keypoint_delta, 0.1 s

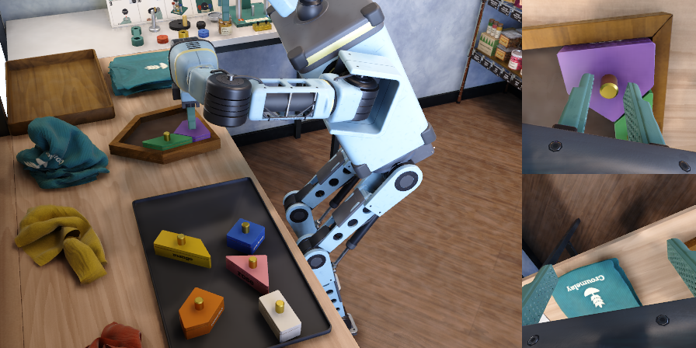R -110 648 1680, 0 100 0, 17 0 -99, 110. L -187 836 1336, 0 100 0, 16 0 -99, 32. Base. Camera 909, 0 61 79, 100 -1 0

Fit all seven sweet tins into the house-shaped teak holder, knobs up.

R500500500 L503475493500500500500500500 B500500500
